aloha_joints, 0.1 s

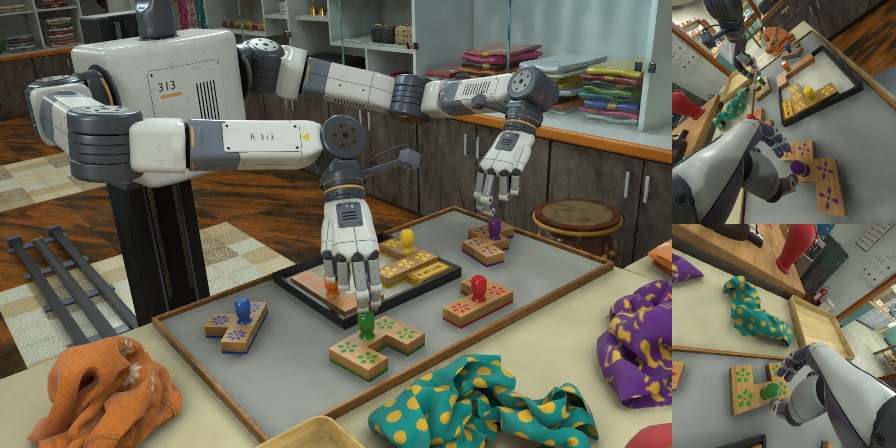R joints 91 15 -99 78 57 -90 105, 659 -76 96, 0 1 -100, 77 -63 0, 33, tips 15 23 124, 24 70 125, 6 71 126, -10 40 66, -21 39 60. L joints 65 44 -48 62 98 -91 -72, 614 319 96, 0 0 -100, -8 100 0, 33, tips 15 -23 124, 24 -71 125, 7 -71 125, -10 -40 66, -22 -39 60. Torso joints 632. Base. Camera 1236 -640 546, -69 62 -39, 69 72 -7
[1.130, 0.776, -0.834, 1.090, 1.717, -1.596, -1.264, 0.34, 0.015, -0.023, 0.124, 0.024, -0.071, 0.125, 0.007, -0.071, 0.125, -0.010, -0.040, 0.066, -0.022, -0.039, 0.060, 1.592, 0.264, -1.728, 1.360, 0.994, -1.574, 1.825, 0.34, 0.015, 0.023, 0.124, 0.024, 0.070, 0.125, 0.006, 0.071, 0.126, -0.010, 0.040, 0.066, -0.021, 0.039, 0.060, 0.632, 0.000, 0.000, 0.000]

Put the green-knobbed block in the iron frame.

[1.130, 0.775, -0.834, 1.088, 1.717, -1.596, -1.265, 0.34, 0.015, -0.023, 0.124, 0.024, -0.071, 0.125, 0.007, -0.071, 0.125, -0.010, -0.040, 0.066, -0.021, -0.039, 0.060, 1.587, 0.253, -1.729, 1.337, 0.993, -1.597, 1.849, 0.35, 0.015, 0.022, 0.125, 0.024, 0.071, 0.125, 0.006, 0.071, 0.126, -0.010, 0.040, 0.066, -0.021, 0.039, 0.060, 0.632, 0.000, 0.000, 0.000]
